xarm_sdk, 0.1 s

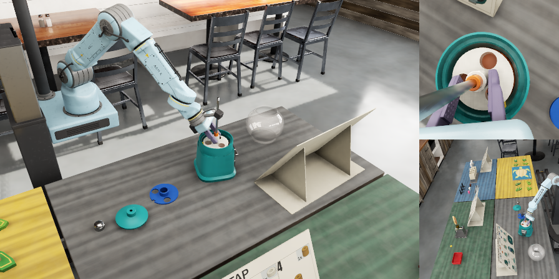R 379 -583 150, 43 -47 -77, -74 -67 0, 38. Base. Camera -203 -1424 879, 45 68 -58, 84 -53 3
arm.set_servo_cartesian([379.5, -582.8, 149.6, 179.7, -39.3, -47.4])
arm.set_gripper_position(452)
base.move(0.0, 0.0, 0.0)

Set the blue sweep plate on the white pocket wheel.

arm.set_servo_cartesian([366.2, -573.5, 166.7, 179.8, -39.4, -47.5])
base.move(-0.2, 0.0, 0.0)
